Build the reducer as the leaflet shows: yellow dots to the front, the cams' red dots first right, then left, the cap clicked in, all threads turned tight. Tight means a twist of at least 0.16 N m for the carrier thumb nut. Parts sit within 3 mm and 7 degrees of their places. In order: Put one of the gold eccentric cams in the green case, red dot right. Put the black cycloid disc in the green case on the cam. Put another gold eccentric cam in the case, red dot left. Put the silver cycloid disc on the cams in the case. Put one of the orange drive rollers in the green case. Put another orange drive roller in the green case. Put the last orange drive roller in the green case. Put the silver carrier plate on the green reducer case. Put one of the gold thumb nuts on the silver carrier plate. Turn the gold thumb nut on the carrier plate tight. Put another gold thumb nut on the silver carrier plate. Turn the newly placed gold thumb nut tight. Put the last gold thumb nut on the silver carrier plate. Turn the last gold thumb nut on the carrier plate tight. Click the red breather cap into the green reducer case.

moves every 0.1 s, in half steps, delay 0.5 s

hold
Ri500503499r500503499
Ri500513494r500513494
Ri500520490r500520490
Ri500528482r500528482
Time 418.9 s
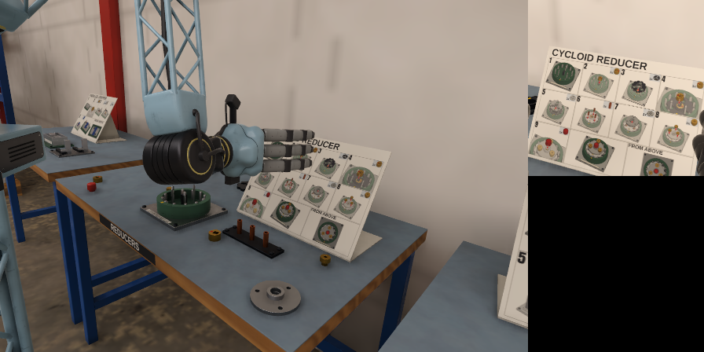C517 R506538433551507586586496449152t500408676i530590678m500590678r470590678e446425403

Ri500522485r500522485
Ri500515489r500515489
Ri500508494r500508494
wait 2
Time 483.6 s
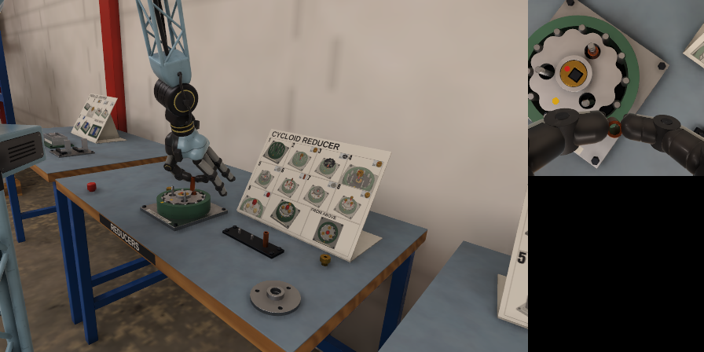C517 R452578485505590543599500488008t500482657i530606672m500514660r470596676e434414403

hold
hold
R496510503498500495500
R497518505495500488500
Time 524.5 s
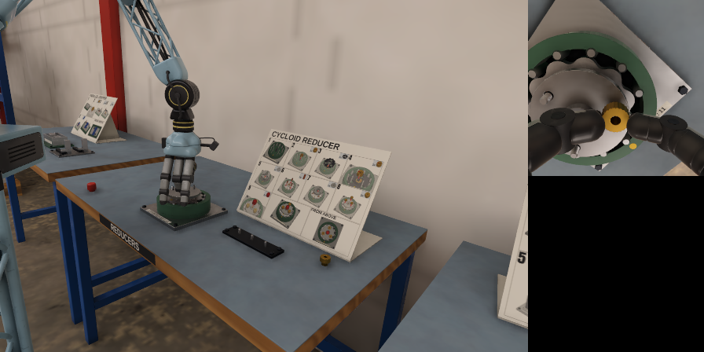C517 R446587488500600500482500402017t500478659i530600675m500519661r470595676e387418483

R500502504500580500500m500501500
R502502505500544500500t500499500
R502502501500514500500t500498500m500502500
R500500500t500497500m500503500
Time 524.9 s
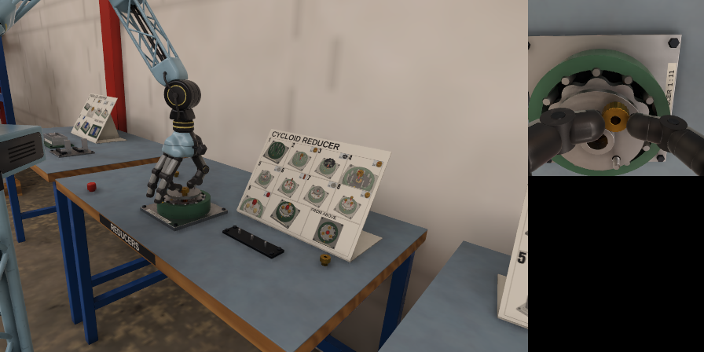C517 R445587488500600500421500438017t500478659i530600675m500519661r470595676e379424491

Rt500495500i500506497m500505500r500507497
Rt500497499i500514491m500504499r500517491
R500500500500490500500i500518488m500502499r500519489
R500500500500458500500i500515489m500500499r500515490
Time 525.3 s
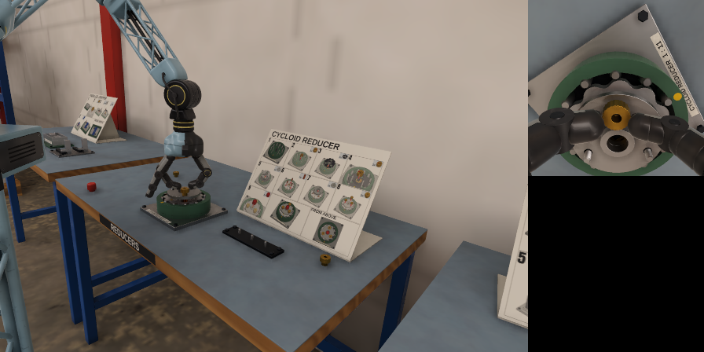C517 R446587489500600500402500480019t500478659i530600675m500520661r470595676e372429497

R500500500500426500500i500511491r500512491
R499500497500410500500i500508493r500511491
R498500499500406500500r500509493
R500500500500406500500i500504497
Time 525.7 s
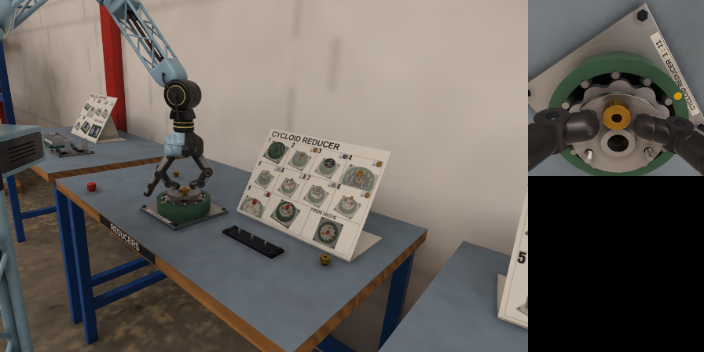C517 R445587489500600500402500479027t500474658i530608670m500524661r470605672e373429497

R500500500500404500500
R500500500500404500500
R500500500500402500500
R500500500499400502500
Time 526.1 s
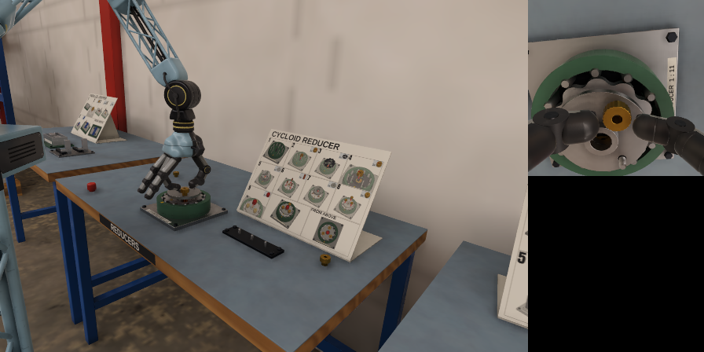C517 R445587488500600500428500431027t500474657i530622659m500524660r470621660e377425492

R500498500499398502500
R500498500502396501500
R499500497502394501500
R499500497500390500500
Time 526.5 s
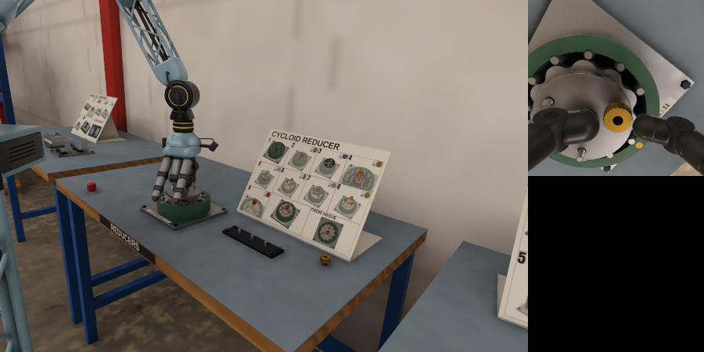C517 R445587489500600500492500400027t500474657i530625657m500524660r470625657e385420484

R498500499499384502500
R498500499499382502500
R502500501502384501500
R500498500502384501500
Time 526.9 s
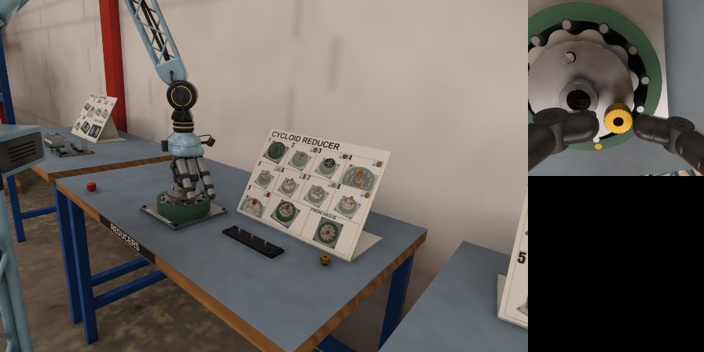C517 R446587489500600500565500424027t500474657i530625657m500524660r470624657e393416476

R498498499501384503500
R501500498499384502500
R503500499500384500500
R500500500502384501500
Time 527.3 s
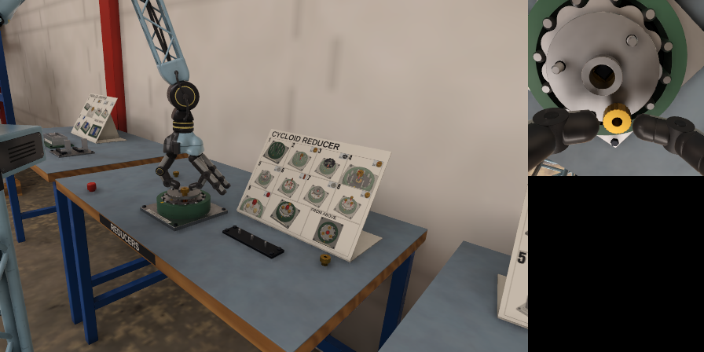C517 R445587488501600499600499501027t500474657i530625657m500524660r470624657e401413468

R498500499501384503500
R501500498499384502500
R500500500500384500500
R498500499502384501500
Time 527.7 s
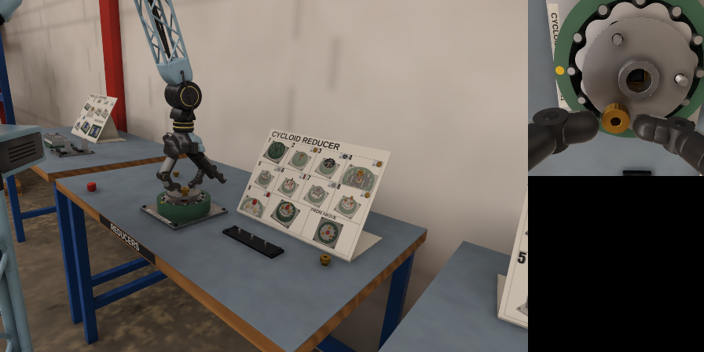C517 R446587489500600499562500578027t500474657i530625657m500524660r470624657e409412459

R500500500502384501500
R502500501500386500500
R500500500500388500500
R498500499499392502500
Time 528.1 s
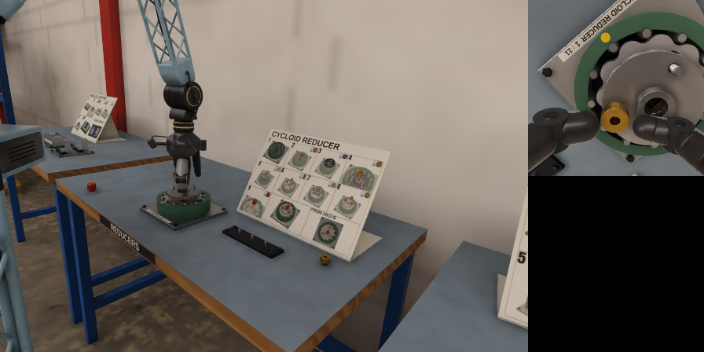C517 R446587489500600499479501598027t500474657i530625657m500524660r470624657e417413451

R501500498501394503500t500501500m500499500
R502500501502396501500t500504500m500495500
R500500500502398501500t500505500
R497502501500422500500m500495500
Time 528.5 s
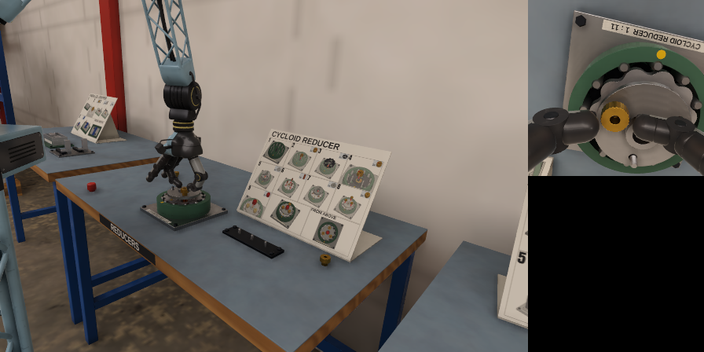C517 R445587489501600500411501546027t500474657i530625657m500524660r470624657e425414442

R500500500500462500500t500503500m500495500e519510480
Rt500503500m500499500
Rt500501499m500495498
Rt500508495i500496503m500485491r500497503
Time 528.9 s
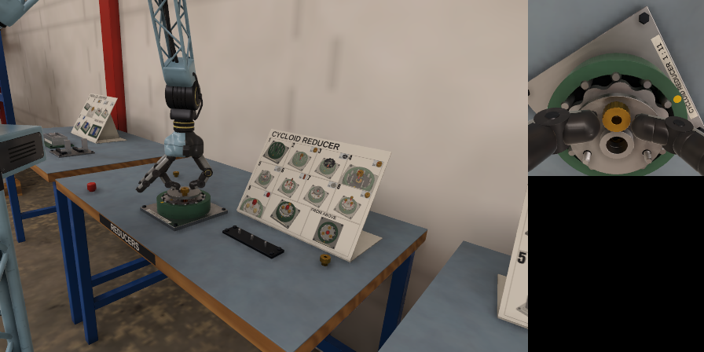C517 R446587489500600500405500468023t500475657i530625657m500522660r470624657e433417433

R500502500500524500500t500513491i500493506m500475484r500493506
R500502500500564500500t500515490i500492507m500473482r500492507
R500500500500594500500t500517490i500492506m500471482r500490508
R500500500500606500500t500517491i500492506r500492506
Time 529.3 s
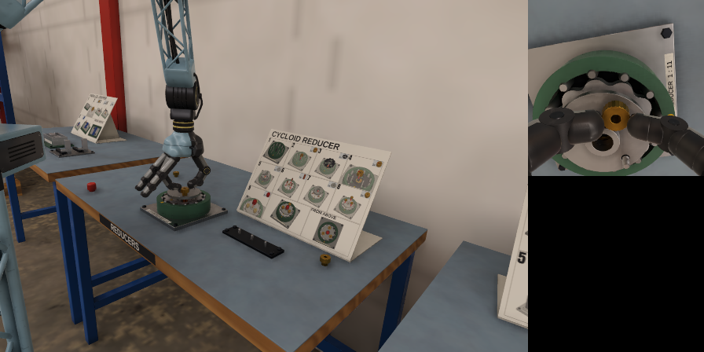C517 R445587489500600500417500444018t500478658i530625657m500520661r470624657e438420428

R500500500498608499500i500492506r500493505
R498502499498608499500t500517490i500492505r500495503
R498502499500610500500i500492505r500497502
R498502499500614500500i500496502r500496502
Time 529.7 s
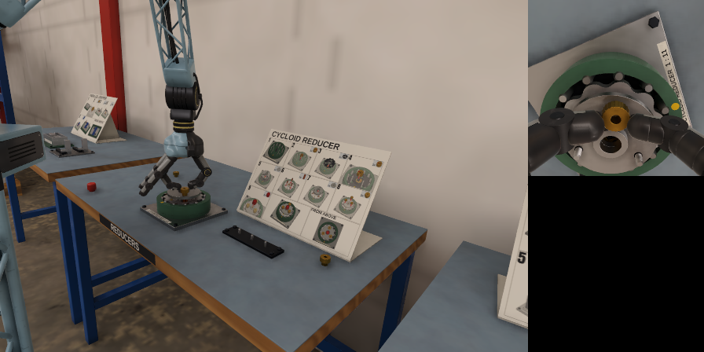C517 R445587489500600500404500472018t500478657i530618663m500519660r470617664e435418431

R498502499498616499500i500495503r500495503
R498502499498618499500
R496502498500618500500i500495503r500495503
R496502498500618500500
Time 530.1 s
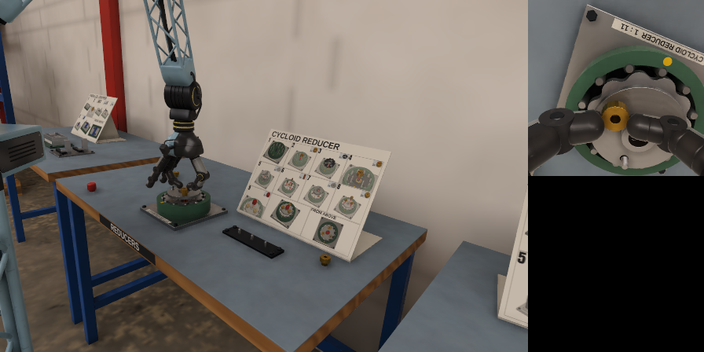C517 R446587489500600500414500551018t500478658i530608670m500519661r470609670e427415440

R496502500500616500500
R496502500498616499500
R496502500498618499500
R496502503498618499500
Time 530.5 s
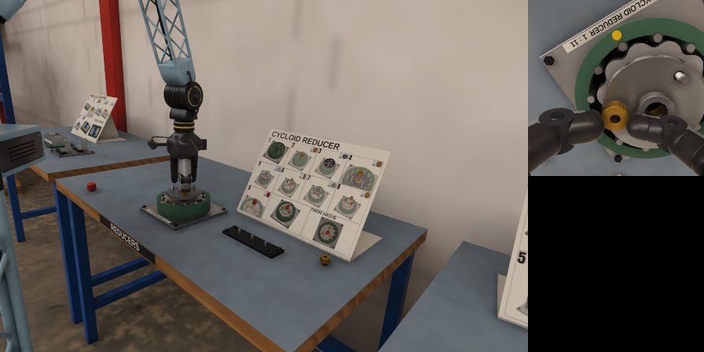C517 R446587489500600500485500599017t500478658i530602673m500519661r470604672e419413449

R496502503500616500500
R496502503500616500500
R496502503498618499500
R498502504498618499500
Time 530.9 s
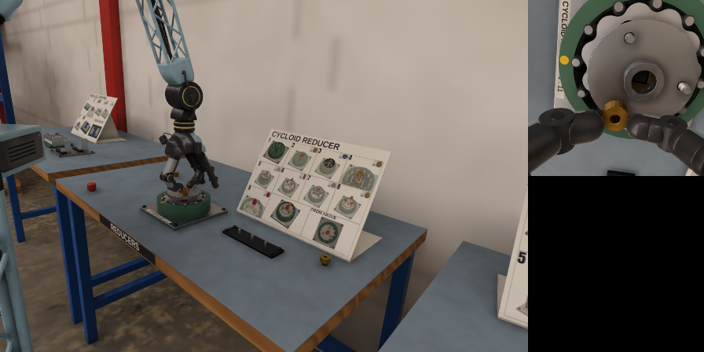C517 R446587488500600500567500574017t500478658i530600674m500519661r470601674e411412457

R497502505499616497500
R497502505499614497500
R500502504498612499500
R500502504500608500500e464518540
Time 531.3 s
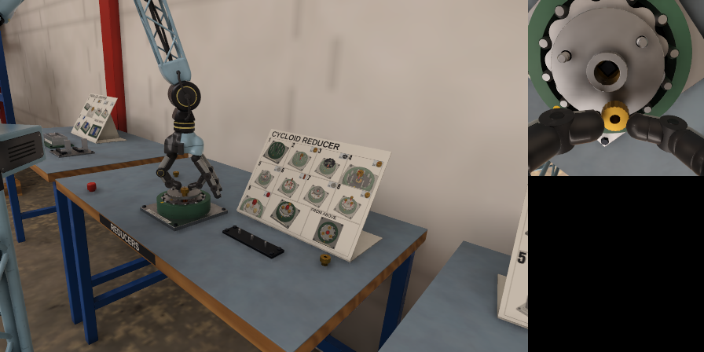C517 R446587488499600500600501495017t500478658i530600674m500519661r470601674e404413465

R500502504500604500500
R500502504500602500500
R500502504498600499500
R498502504498598499500
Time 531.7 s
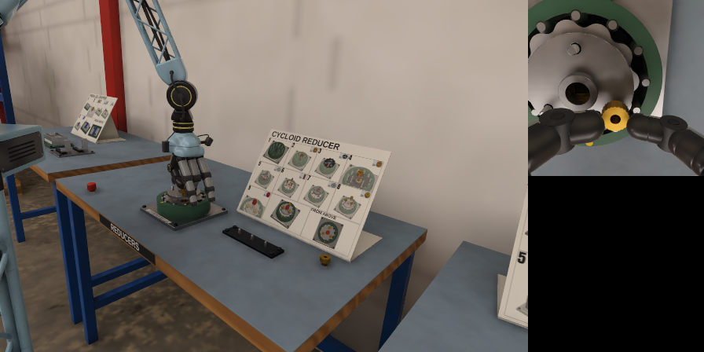C517 R445587488500600500560500420017t500478658i530600674m500519661r470601674e395415475

R498502504500596500500
R498502504500596500500
R498504504500594500500
R498504504500592500500
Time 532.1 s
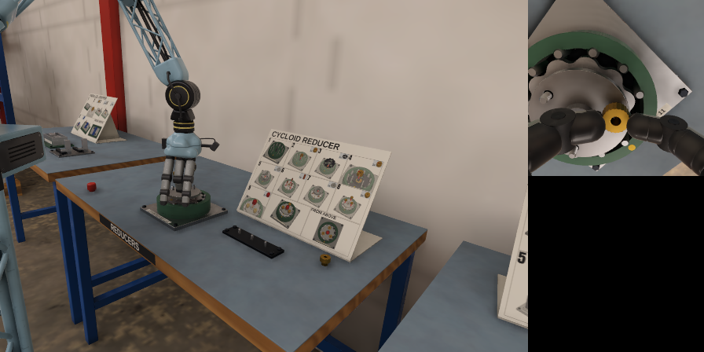C517 R446587488500600500485500401017t500479658i530600674m500519661r470601674e387419483

R501504503500586500500
R502504501498554499500
R501502503500520500500
hold
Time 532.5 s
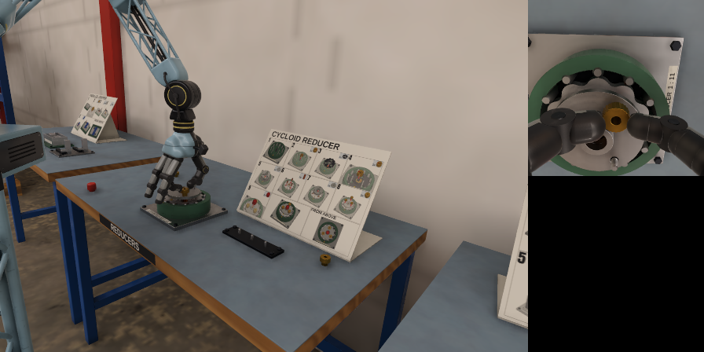C517 R445587488500600500424500435017t500479658i530600674m500520661r470601674e378424491

hold
Rt500509495m500484491
R502500501t500499500m500499500
Rm500501500
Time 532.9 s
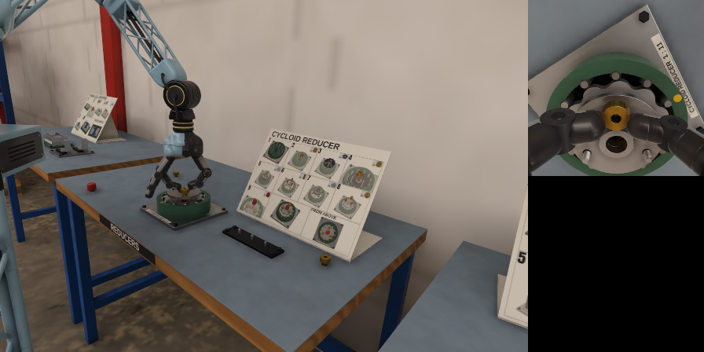C517 R445587488501600500402500479017t500479658i530600674m500519661r470601674e372429497

hold
R500500500t500498500m500501500
R498496499
R497480501498498499500t500495500m500504500
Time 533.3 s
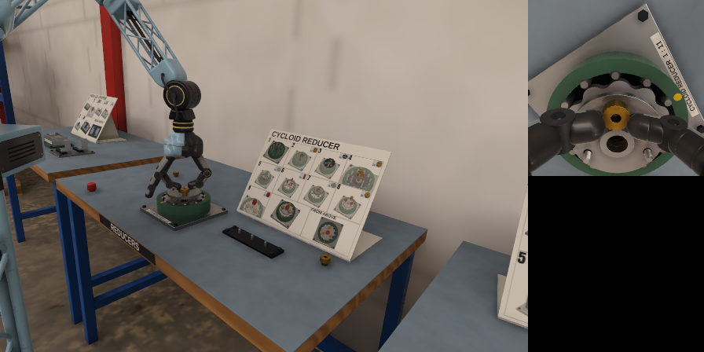C517 R445587488500600500402500479017t500479658i530600674m500519661r470601674e372429497

R495464509498490499500t500493500i500511493m500506499r500511493
R490458533500464500500t500493500i500517488m500507499r500517489
R483462556499436502500i500519487r500518488
R476474578499412502500i500514489r500512491
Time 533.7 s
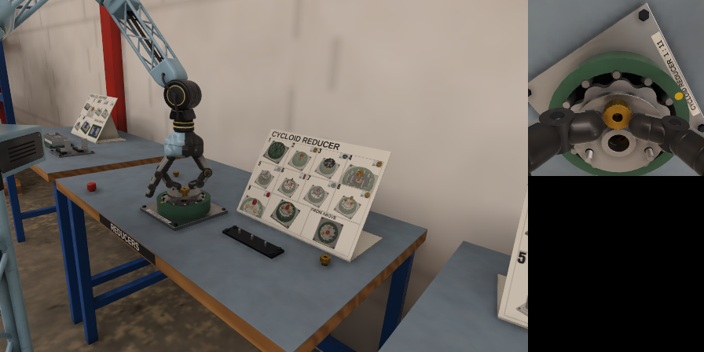C517 R446587489500600500402500480020t500478658i530600674m500521661r470601674e372429497

R472488591500398500500i500509493r500507494
R472500596500392500500i500505496r500505496
R471506597500392500500i500503497r500505496
R469510596500392500500i500501499r500505496
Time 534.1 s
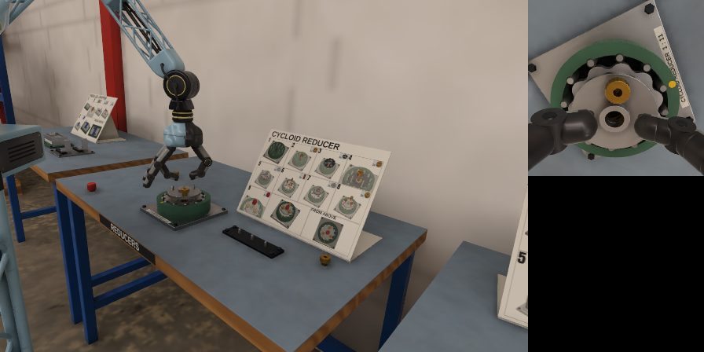C517 R444579493500600500408501462032t500472658i530611667m500526660r470613667e368425494

R469514596502392501500
R469518596501392503500
R471518597501392503500
R471520597502392501500i500505496
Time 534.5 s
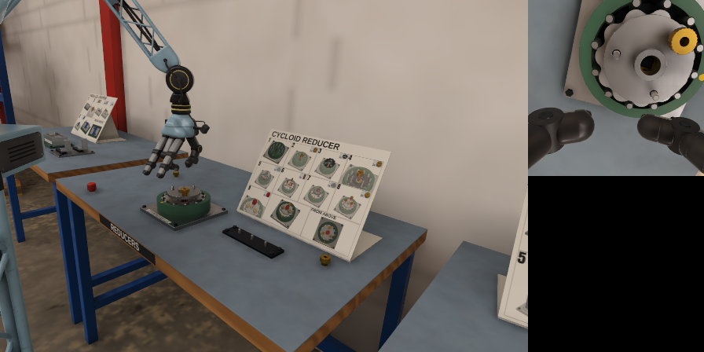C517 R438577512500600499460499408035t500470658i530624658m500528660r470621660e365421492

R470520595504392502500
R470524595502392501500
R472524596502392501500i500501499
R469528596502392501500
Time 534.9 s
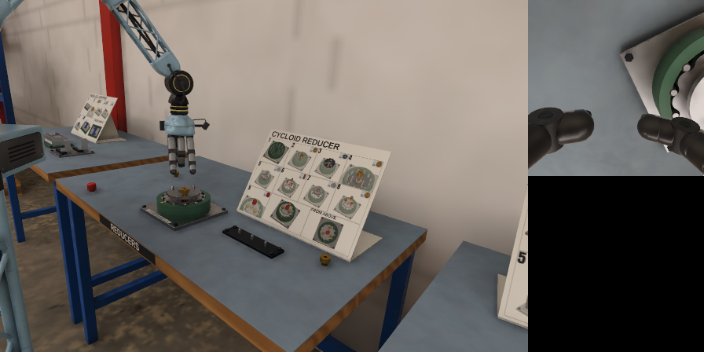C517 R431580533500600499540499408035t500470658i530621660m500528660r470625657e367423493

R470528595504392502500
R470530595501392503500
R473530594502394501500
R474532588502400501500
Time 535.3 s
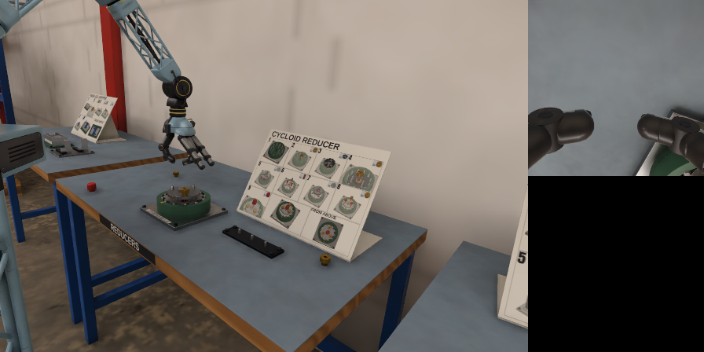C517 R425585554501600499595499468035t500470658i530625656m500528660r470625657e372429497

R477530576502412501500
R483528556502436501500
R489524535502460501500
R495514515502482501500
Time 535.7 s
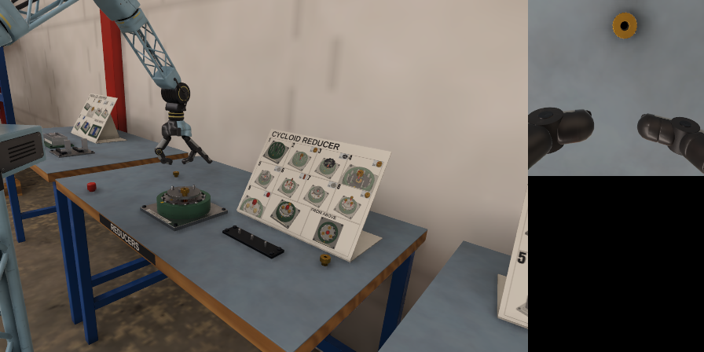C517 R418591575500600499588500547035t500470658i530625657m500528660r470625657e379439503

R500506504502496501500
hold
hold
hold
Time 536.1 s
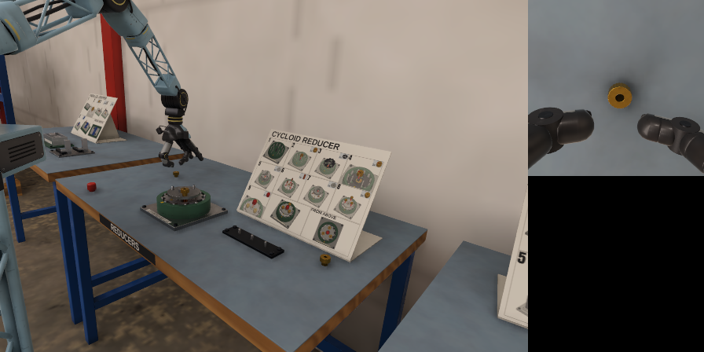C517 R414597590501600499547501588035t500470658i530625657m500528660r470625657e384451509

hold
hold
R499498497
hold
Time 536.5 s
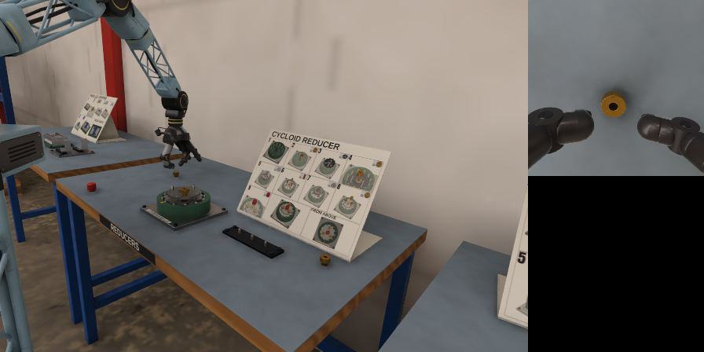C517 R414599591500600500543500590035t500470658i530625657m500528660r470625657e386453510

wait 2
R500524500
R500544500t500502500m500498500
R500544500t500505500m500495500
R500528500502500501500m500495500
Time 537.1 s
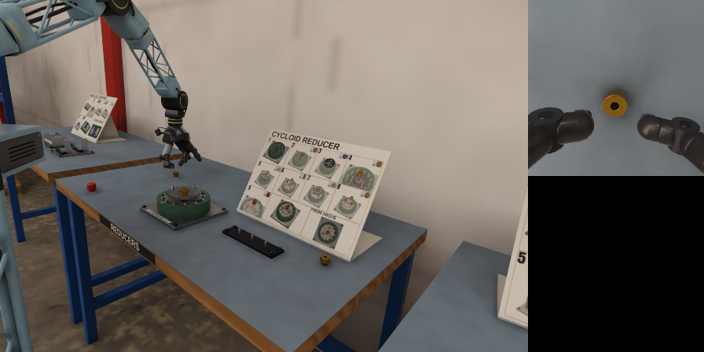C517 R413598591500600500543500590035t500470658i530625657m500528660r470625657e386453510

R498514499t500504500m500495500
Rt500503500m500495500
Rt500503500m500495500
Rt500498500m500495500
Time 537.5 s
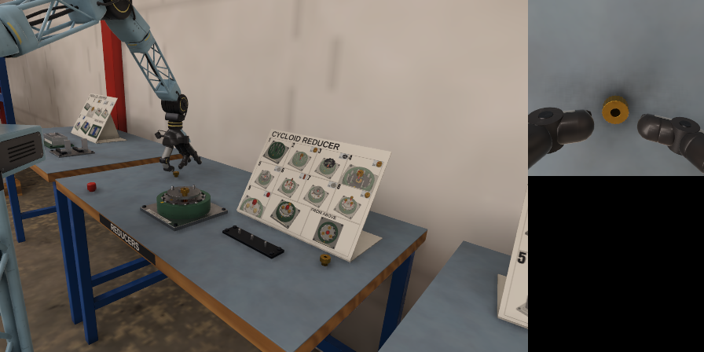C517 R413603591500600499543501590035t500470658i530625657m500528660r470625657e386456511

Rt500500499i500498501m500497498r500499501
Rt500502498i500495505m500494496r500494505
R501498498500498500500t500506497i500493506m500492495r500493506
R505486489500488500500i500492506r500493506
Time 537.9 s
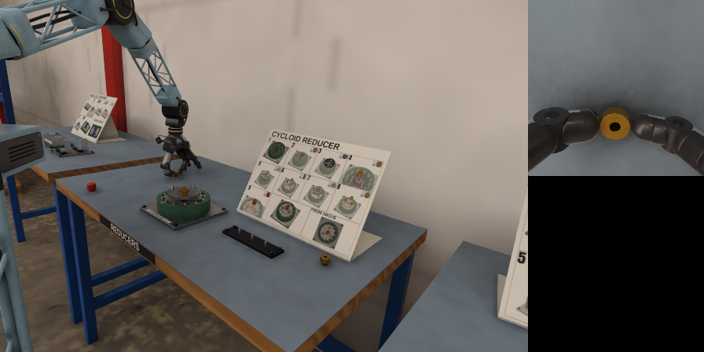C517 R413607591500600500543500590025t500474658i530625657m500522660r470625657e387458512

R511472474500474500500t500507498i500492506m500491497r500492506
R523462446500446500500t500506498i500492506r500492506
R533462422500420500500i500492505r500492506
R538462412500408500500i500492505m500490496r500492505
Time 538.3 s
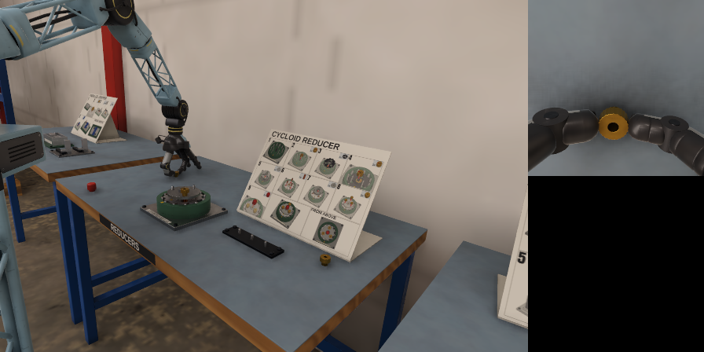C517 R413607591500600500543500590022t500474658i530622659m500519660r470622659e387458512

R537462409500406500500i500492505r500492505
R537464409499406502500i500492505
R538466407497404501500i500492505r500493504
R540468408497406501500i500493504
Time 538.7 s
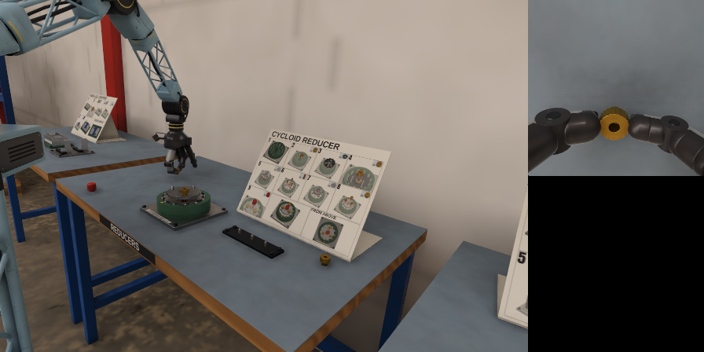C517 R417601583500600500514500599021t500475657i530613666m500520660r470613666e391452507

R536470411499408502500
R535472413499410502500i500497501r500497502
R538472412499410502500
R537472413499410502500
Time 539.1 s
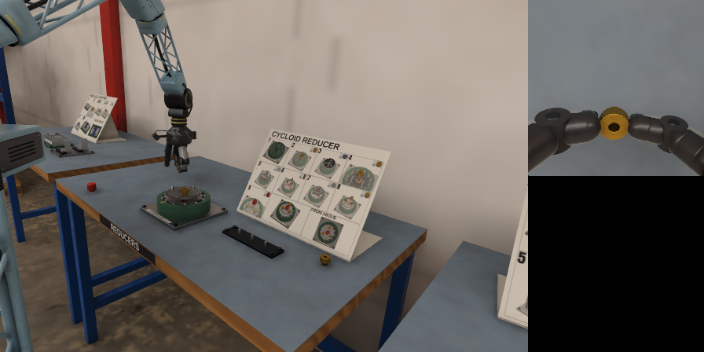C517 R425594563500600501446499584021t500475658i530603672m500519660r470605672e405438492

R535476413500412500500i500498501r500500499e555480409
R535478417500414500500e551484409
R534480416497414501500e548488410
R534482416497414501500r500497501
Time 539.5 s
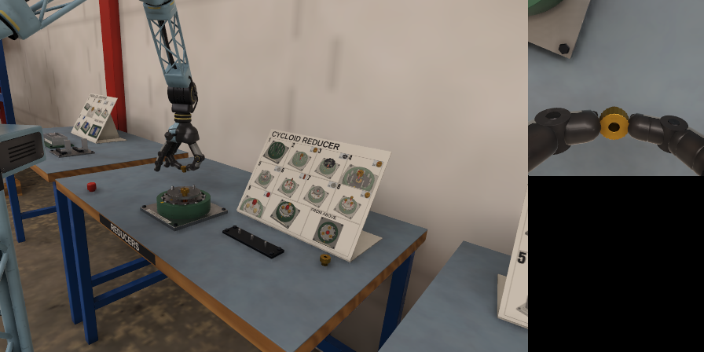C517 R433587544500600501404500529021t500475658i530597676m500519660r470600675e418430475

R534486419499416502500
R532492424499422502500
R526502435500434500500
R517514457500454500500
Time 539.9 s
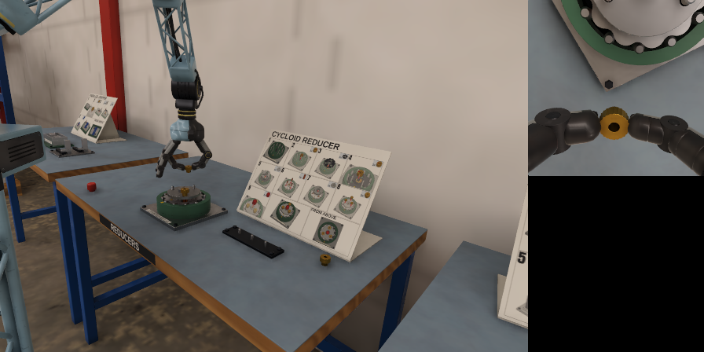C517 R441582526500600501407501464021t500475658i530595676m500519660r470599675e430424455

R509520478500476500500
R504514493499492502500
hold
hold
